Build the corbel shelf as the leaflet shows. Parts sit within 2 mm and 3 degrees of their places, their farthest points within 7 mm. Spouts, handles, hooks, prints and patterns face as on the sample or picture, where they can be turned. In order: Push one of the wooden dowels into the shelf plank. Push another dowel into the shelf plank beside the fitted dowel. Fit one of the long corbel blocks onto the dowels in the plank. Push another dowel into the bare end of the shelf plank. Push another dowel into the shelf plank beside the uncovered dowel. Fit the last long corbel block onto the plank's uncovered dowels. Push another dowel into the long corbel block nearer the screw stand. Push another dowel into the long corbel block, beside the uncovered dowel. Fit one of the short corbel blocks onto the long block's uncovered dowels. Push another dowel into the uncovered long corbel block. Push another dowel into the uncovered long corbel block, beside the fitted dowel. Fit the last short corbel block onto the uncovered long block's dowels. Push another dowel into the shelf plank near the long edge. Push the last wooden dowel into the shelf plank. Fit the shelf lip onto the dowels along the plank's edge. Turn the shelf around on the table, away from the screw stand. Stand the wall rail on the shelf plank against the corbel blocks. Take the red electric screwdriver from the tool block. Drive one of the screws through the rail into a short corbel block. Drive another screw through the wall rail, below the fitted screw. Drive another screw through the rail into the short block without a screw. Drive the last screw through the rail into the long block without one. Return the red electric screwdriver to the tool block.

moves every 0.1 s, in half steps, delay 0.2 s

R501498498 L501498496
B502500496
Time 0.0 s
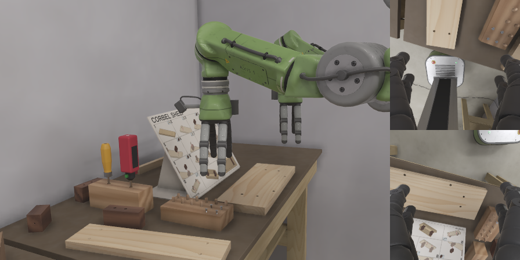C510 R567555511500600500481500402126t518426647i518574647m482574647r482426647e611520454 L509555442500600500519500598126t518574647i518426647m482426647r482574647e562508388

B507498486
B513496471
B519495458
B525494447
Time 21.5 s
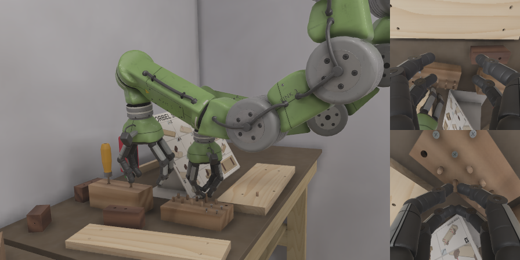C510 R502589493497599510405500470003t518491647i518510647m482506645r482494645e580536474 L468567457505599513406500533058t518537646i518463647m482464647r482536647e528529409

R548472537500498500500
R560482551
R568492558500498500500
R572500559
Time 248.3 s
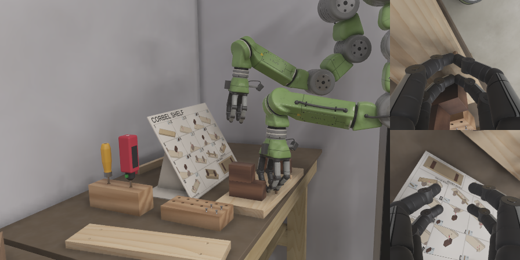C510 R534552582485599499509500400039t518472647i518527647m482527647r482473647e612522589 L553595509491599495550500414000t518503645i518493647m482494647r482505647e631537488

L503502499t500498499i500506498m500505498r500495498
L503480499t500500501i500501500m500501500r500499500
L500466500t500503500i500499500m500498500r500503500
L503458499t500509500i500494499m500493499r500508499
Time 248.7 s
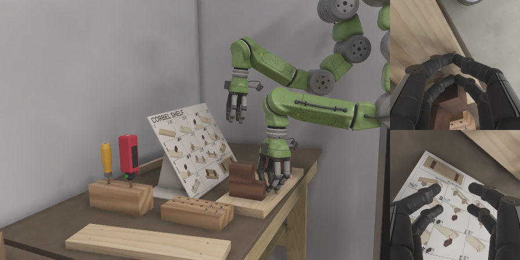C510 R533552582486599499509500400039t518472647i518527647m482527647r482473647e612522589 L554594509492600495550500414000t518503645i518492647m482494647r482506647e631537488

L510444495496492499500t501511500i500492499m500491499r500510499
L513426488492486493500t501510501
L492422476485486488500
L465430463480492486500
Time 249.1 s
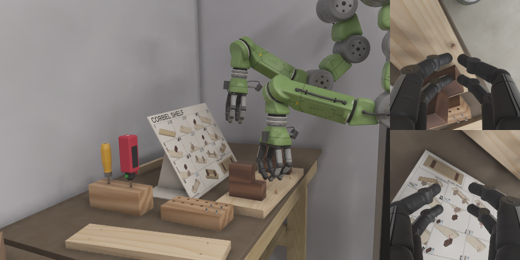C510 R533552582486599499509500400039t518472647i518527647m482527647r482473647e612522589 L555584508493599493553497416010t518513646i518487647m482487646r482513646e631536488

L442440455481506488500
L432450448483518489500
L442460433487522484500
L464470416491520479500
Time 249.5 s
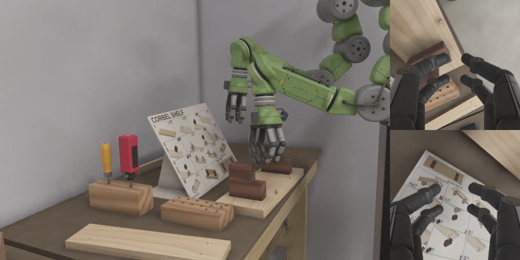C510 R533552582486599499509500400039t518472647i518527647m482527647r482473647e612522589 L548571501501598481555484418017t519516647i518483647m482484646r482517646e618532492

L484486402500506483500
L497502396511490487500
L506508395525486490500
L509506397533490491500
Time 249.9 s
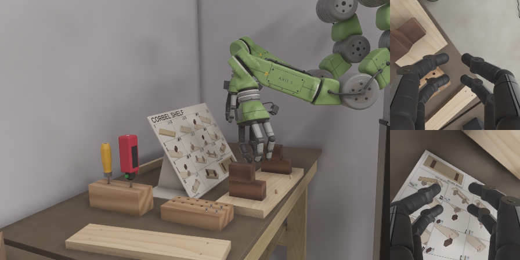C510 R533552582486599499509500400039t518472647i518527647m482527647r482473647e612522589 L539565484511596476542474413017t519516647i518483647m482484646r482517646e607523493

L513502409535498492500
L515496427531506492500
L515496448522508493500
L512496468514506497500
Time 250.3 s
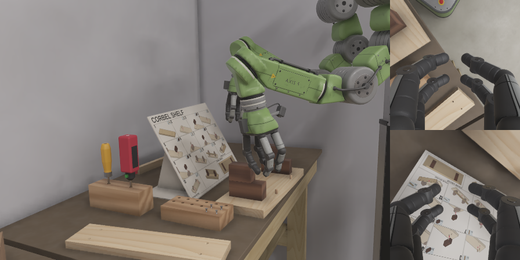C510 R533552582486599499509500400039t518472647i518527647m482527647r482473647e612522589 L541566461521598503546493411017t519516647i518483647m482484646r482517646e601519486

L507496488
hold
Le500456500
Le500456500
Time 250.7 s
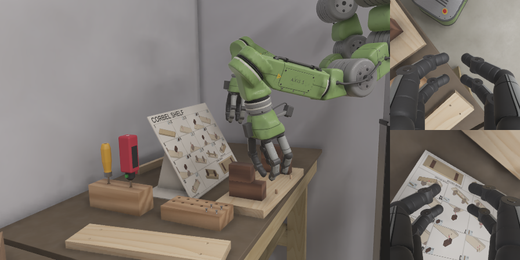C510 R533552582486599499509500400039t518472647i518527647m482527647r482473647e612522589 L543565455523597511542500409017t519516647i518483647m482484646r482517646e598514481

Le500450500
hold
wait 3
B502499504
B506495516
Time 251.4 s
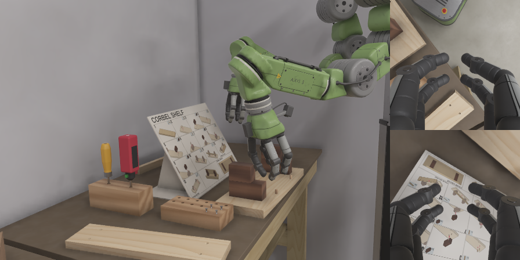C510 R533552582486599499509500400039t518472647i518527647m482527647r482473647e612522589 L543565455523597511542500409017t519516647i518483647m482484646r482517646e598514481

L501500503501500498500 B512489532
B518483548
L498498506 B523480559
B526478566
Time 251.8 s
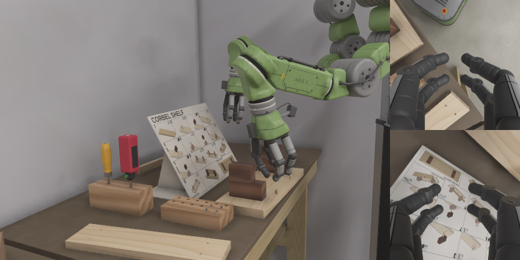C510 R530552578486599499513501401039t518472647i518527647m482527647r482473647e607522589 L545566452523597512547500412017t519516647i518483647m482484646r482517646e598514481

B526477567
B525478564
R505498498500500500500 B522481556
B517486544
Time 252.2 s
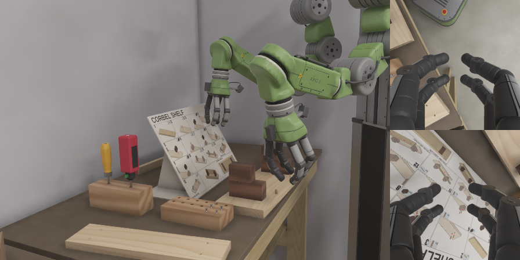C510 R513552566487599496532500405039t518472647i518527647m482527647r482473647e588522591 L553565446521597516563500422017t519516647i518483647m482484646r482517646e600513483

B510491529
B504496513
hold
hold
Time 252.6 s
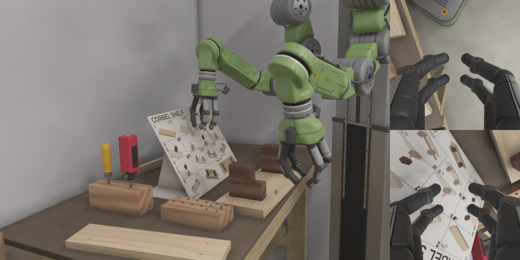C510 R504553556488599494544500410039t518472647i518527647m482527647r482473647e575522590 L559565441518597519572499431017t519516647i518483647m482484646r482517646e601513485

hold
hold
hold
hold
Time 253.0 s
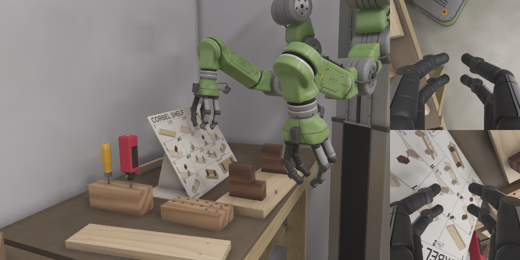C510 R504552554487599494545500411039t518472647i518527647m482527647r482473647e574522590 L561565441518597519573500432017t519516647i518483647m482484646r482517646e601513485

hold
hold
hold
R500488506
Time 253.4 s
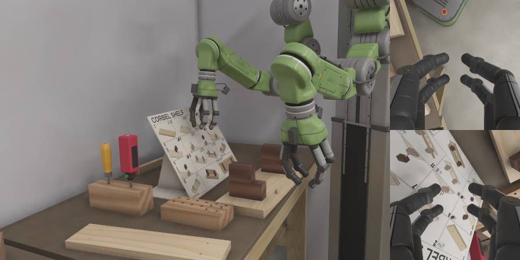C510 R503552554488599494545500411039t518472647i518527647m482527647r482473647e574522590 L560566441518596519573500432017t519516647i518483647m482484646r482517646e601513485

R493476512503498503500
R484458526505498504500
R479442537507496505500
R469428553508494507500
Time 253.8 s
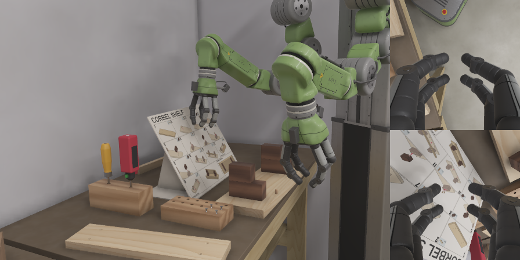C510 R503551555487599494545501411039t518472647i518527647m482527647r482473647e574521590 L560565441518597519573500432017t519516647i518483647m482484646r482517646e601513485

R462426567510490508500
R453434578511488506500
R448452587509486504500
R443478594506484500500
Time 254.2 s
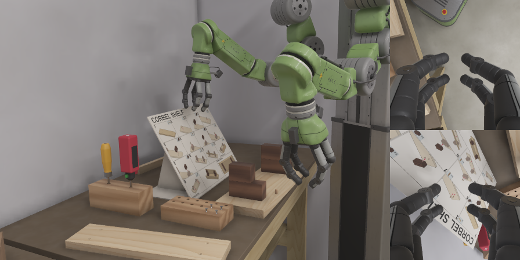C510 R497538564483598499548507413039t518472647i518527647m482527647r482473647e570512591 L560566441518597519573500432017t519516647i518483647m482484646r482517646e601513485

R443504598503482497500
R450530597500480494500e467486526 Le500502500
R457554591497480490500
R471574581496484488500
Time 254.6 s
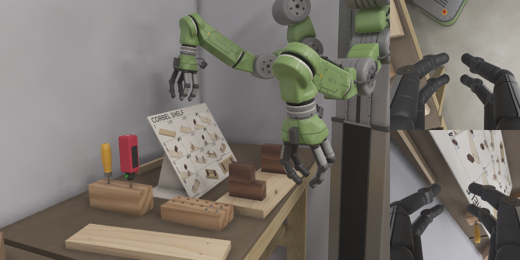C510 R484530586482598501560512421039t518472647i518527647m482527647r482473647e562505594 L560565441518597519573500432017t519516647i518483647m482484646r482517646e601513485

R483586573494486487500
R486592570495486490500
R489592569498486493500
R487588574504486495500
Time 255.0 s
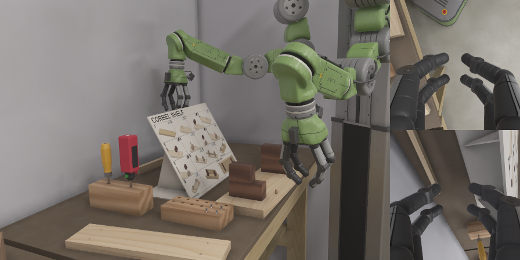C510 R477545604492600496570503429039t518472647i518527647m482527647r482473647e555506600 L560565441518597519573500432017t519516647i518483647m482484646r482517646e601513485

R483582579507486498500
R477574583508486501500
R475568587506484500500
R476570585504486500500
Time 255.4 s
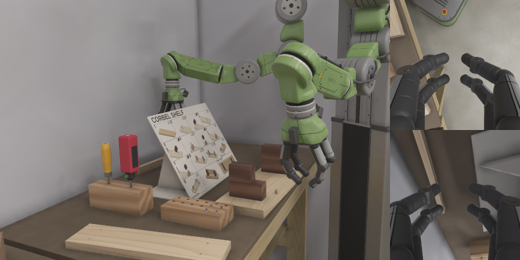C510 R474562618498600496577499436039t518472647i518527647m482527647r482473647e550510606 L560565441518597519573500432017t519516647i518483647m482484646r482517646e601513485

R480576576503488499500
R486574548503492499500
R494562521502496501500
R500544504
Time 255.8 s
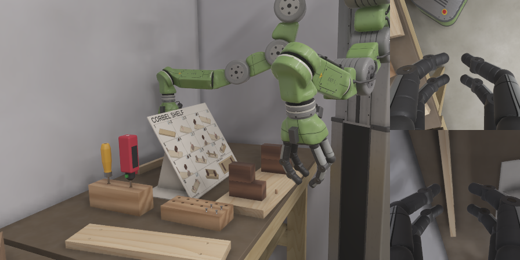C510 R468579638500600499584499446039t518472647i518527647m482527647r482473647e541510614 L560565441518597519573500432017t519516647i518483647m482484646r482517646e601513485

R503524497
hold
hold
hold
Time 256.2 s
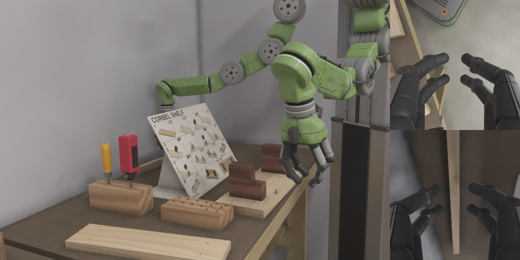C510 R467590641501600499585499447039t518472647i518527647m482527647r482473647e538511616 L560565441518597519573500432017t519516647i518483647m482484646r482517646e601513485

hold
R500504500
R500510500
R501516498
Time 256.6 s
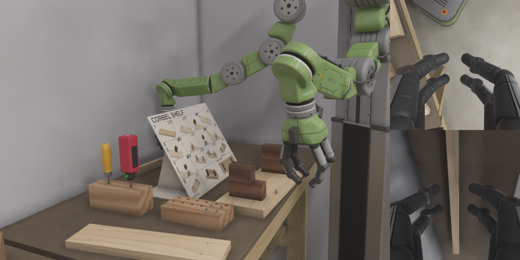C510 R467590641500600500585500447039t518472647i518527647m482527647r482473647e538511616 L560565441518597519573500432017t519516647i518483647m482484646r482517646e601513485

R500520500
R500528500
R500532500
R500528500
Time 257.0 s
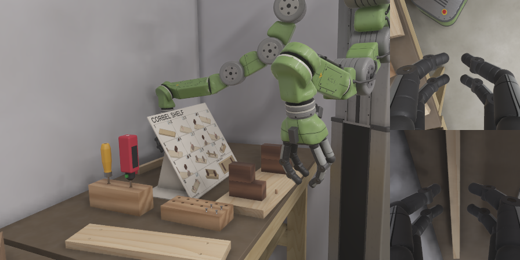C510 R467593641500600500585500447039t518472647i518527647m482527647r482473647e537511616 L560565441518597519573500432017t519516647i518483647m482484646r482517646e601513485

R501522498
R503516499
R503508499
R503502499
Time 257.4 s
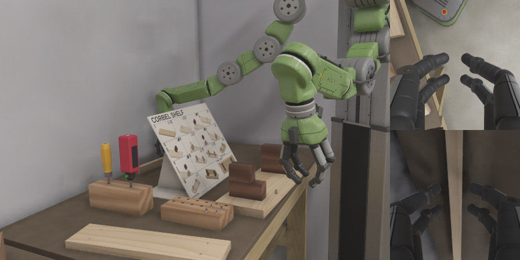C510 R466600641500600500585499447039t518472647i518527647m482527647r482473647e535511617 L560565441518597519573500432017t519516647i518483647m482484646r482517646e601513485

hold
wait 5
Rt500505500i500495500m500495500r500505500
hold
Rt500505500m500495500r500505500
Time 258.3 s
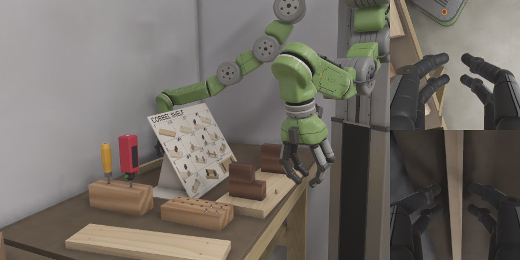C510 R466601641500600500585500447039t518472647i518527647m482527647r482473647e535511617 L560565441518597519573500432017t519516647i518483647m482484646r482517646e601513485

Rt500505500i500495500m500495500r500506500
Rt500505500i500495500m500495500r500505500
Rt500505500i500495500m500495500r500506500
Rt500505500i500495500m500495500r500506500
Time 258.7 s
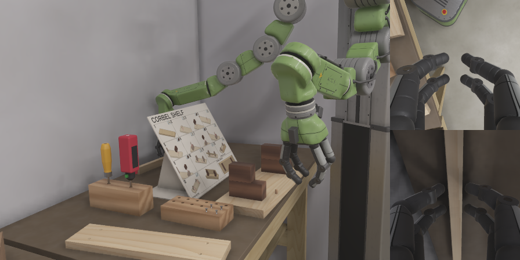C510 R466601641500600500585500447026t518479647i518522647m482521647r482479647e535511617 L560565441518597519573500432017t519516647i518483647m482484646r482517646e601513485

Rt500505500i500495500m500495500r500506500
Rt500505500i500495500m500495500r500506500
Rt500510496i500486495m500485494r500515494
Rt500531481i500457471m500456470r500543470
Rt500545462i500443441m500443440r500557439
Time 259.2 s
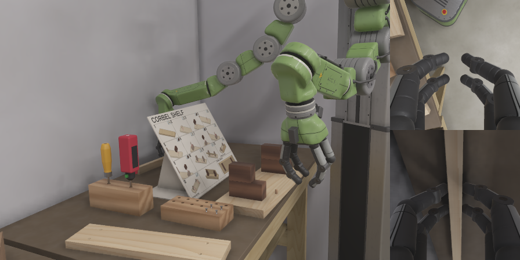C510 R466601641500600500585500447016t518485647i518517647m482517647r482484647e535511617 L560565441518597519573500432017t519516647i518483647m482484646r482517646e601513485

R502494501t500548455i500442430m500442429r500557429
R502488501t500546456m500442430
R503478499t500545458m500442431r500557433
R503464497t500544462i500441433m500441433r500556438
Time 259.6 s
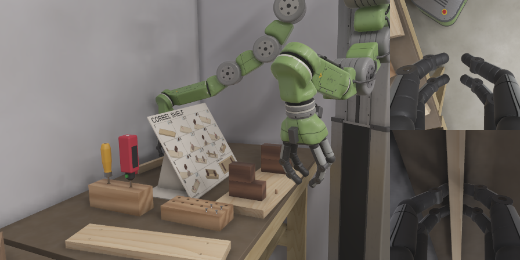C510 R466601641500600500585500447011t518488645i518515645m482515645r482488645e535511617 L560565441518597519573500432017t519516647i518483647m482484646r482517646e601513485

R505442487500498500500t500542464r500555440
R505416470500494500500
R505404453498492499500
R506406440499492497500
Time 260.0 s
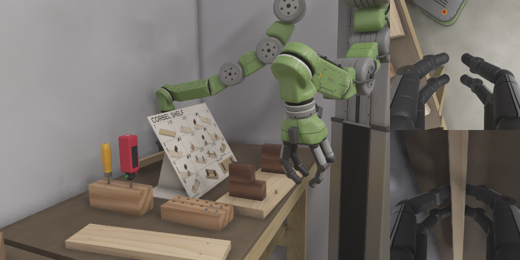C510 R466596641500600500585500447011t518490642i518517644m482517644r482490642e538512616 L560565441518597519573500432017t519516647i518483647m482484646r482517646e601513485

R505412431499492497500
R506416427498492499500
R508418424496492499500
R509420420496492499500
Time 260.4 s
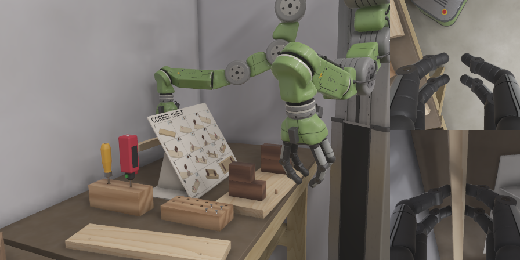C510 R467574628500600499588500453011t518490642i518517644m482517644r482490642e542511610 L560565441518597519573500432017t519516647i518483647m482484646r482517646e601513485

R509420420497492501500t500542465i500440433m500440432r500555441
R510422418499494504500
R510424418498496506500
R510426416499496508500
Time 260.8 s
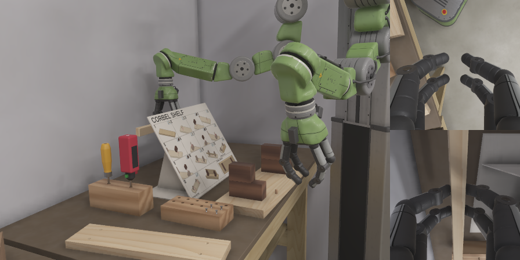C510 R469557611499600498591500458011t518490642i518517644m482517644r482490642e545507603 L560565441518597519573500432017t519516647i518483647m482484646r482517646e601513485

R511430414500498511500
R516432412499500513500
R521436412501502513500
R526444409506502513500
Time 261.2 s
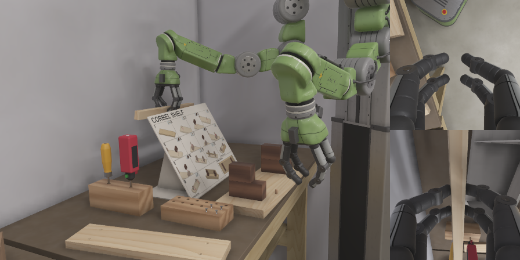C510 R470541593492600498591506460011t518490642i518517644m482517644r482490642e549503597 L560565441518597519573500432017t519516647i518483647m482484646r482517646e601513485

R537456407508500512500
R549468405511498506500t500542466i500440432r500555442
R560482409512498502500
R568498417511496498500
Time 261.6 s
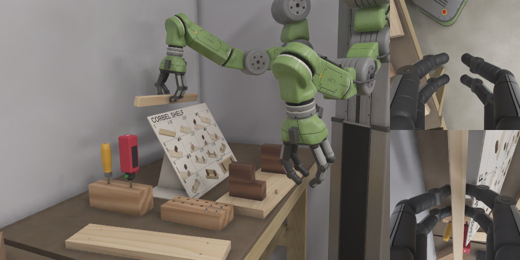C510 R476530573482598502590517460011t518490642i518517644m482517644r482490642e555501589 L560565441518597519573500432017t519516647i518483647m482484646r482517646e601513485

R578512425509496493500
R583520433505496491500
R585526440501498492500
R587530445497502492500
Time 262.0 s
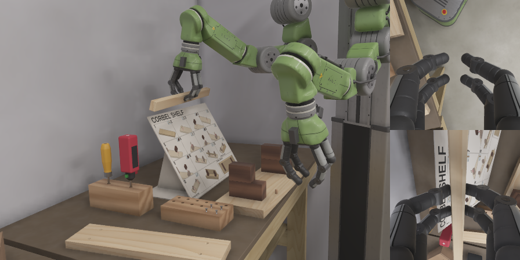C510 R490529555482598510591520464011t518490642i518517644m482517644r482490642e562500583 L560566440518597519573500432017t519516647i518483647m482484646r482517646e601513485

R589534451492504493500
R591538453490504492500
R592540456490504492500
R592542460489504494500e540532519
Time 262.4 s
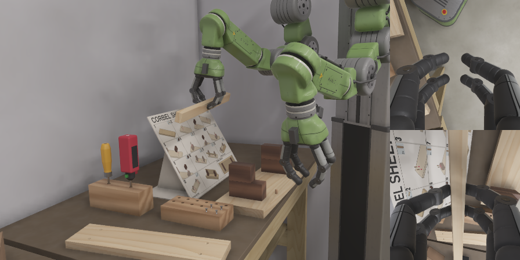C510 R509535542487599509591516463011t518490642i518517644m482517644r482490642e571503582 L560565440518597519573500432017t519516647i518483647m482484646r482517646e601513485

R593546465488506493500e539528526
R594548467488506491500t500542467i500441431m500440431r500555443e536524529
R592550473490506492500e532530527 Le498498499
R590554477491506495500
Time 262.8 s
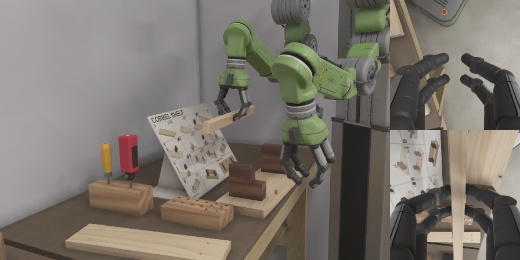C510 R529545532491600502591509459011t518490642i518517644m482517644r482490642e580510587 L560566440518596519573500432017t519516647i518483647m482484646r482517646e601513485

R589560485494506493500
R586566492497506492500
R579574500500506494500
R572580508502504494500
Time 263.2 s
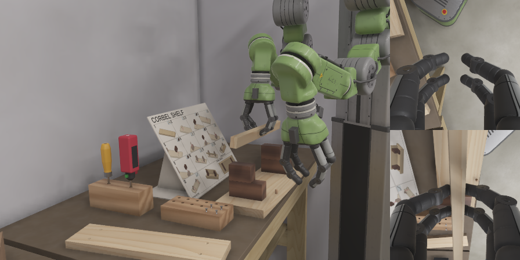C510 R549557527495600497589503454011t518490642i518517643m482517644r482489642e587518593 L560565441518597519573500432017t519516647i518483647m482484646r482517646e601513485

R560588512504504495500
R544596513
R526586510501502498500
R512564507
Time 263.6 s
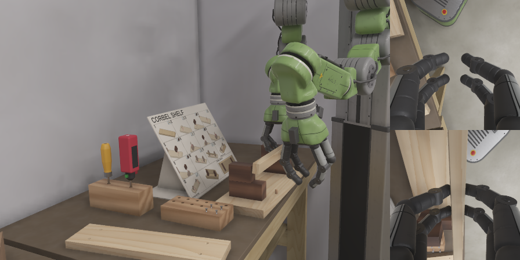C510 R563572527498600499587501451011t518490642i518517643m482517644r482489642e590527599 L560565440518597519573500432017t519516647i518483647m482484646r482517646e601513485

R503538503
R502520501
R501510503
hold
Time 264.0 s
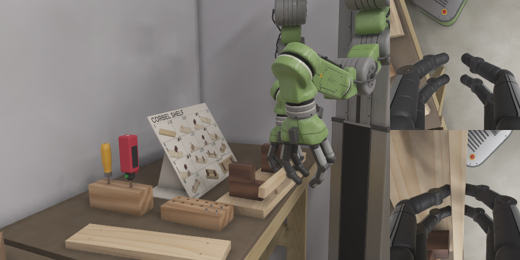C510 R568589529500600500587500450011t518490642i518517643m482517644r482489642e591531602 L560565441518597519573500432017t519516647i518483647m482484646r482517646e601513485

hold
Rt500542468m500441430r500555444
hold
hold
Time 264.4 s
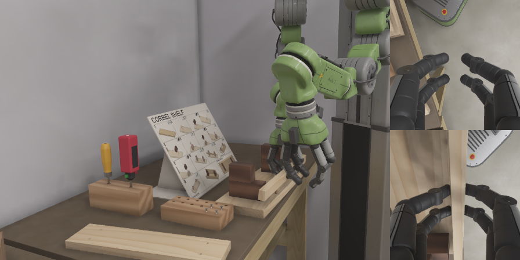C510 R568590529500600500587500450011t518490642i518517643m482517644r482489642e591531602 L560565441518597519573500432017t519516647i518483647m482484646r482517646e601513485

hold
hold
R501500503m500441432
hold
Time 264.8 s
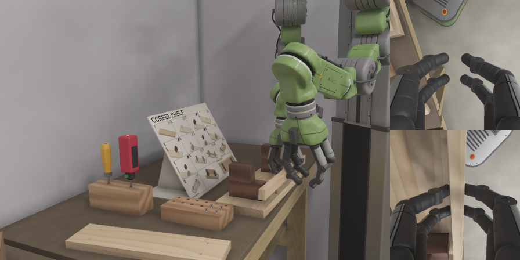C510 R567590529500600500587500450011t518489642i518516643m482516643r482489643e591531602 L560565440518597519573500432017t519516647i518483647m482484646r482517646e601513485

R501498503
Rt500543466i500442433m500442433r500556442
R499498502
R496500499501498498500
R494500493500498496500
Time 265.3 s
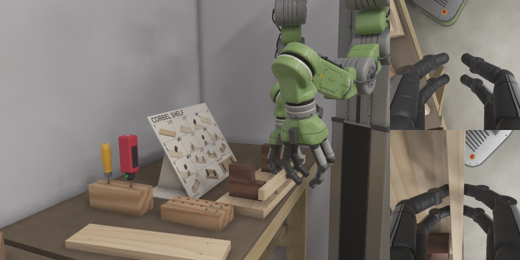C510 R567590529500600500587500450011t518489643i518516643m482516643r482489643e591531603 L560565441518597519573500432017t519516647i518483647m482484646r482517646e601513485

R495500496
R498498499
hold
hold
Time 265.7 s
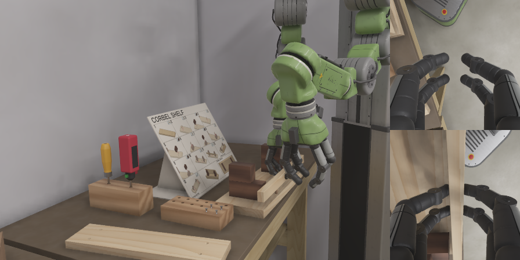C510 R566591528502600500587498451011t518489643i518516643m482516643r482489643e590531601 L560566440518597519573500432017t519516647i518483647m482484646r482517646e601513485

R501502503
R501506503
R501508503
R501508503
R501506503
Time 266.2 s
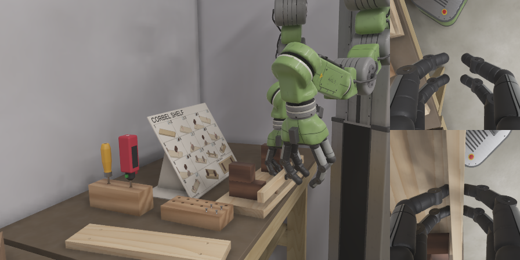C510 R566591528502600500587498451011t518489643i518516643m482516643r482489643e590531601 L560565441518597519573500432017t519516647i518483647m482484646r482517646e601513485

R501504503
R501502503497500501500
hold
hold
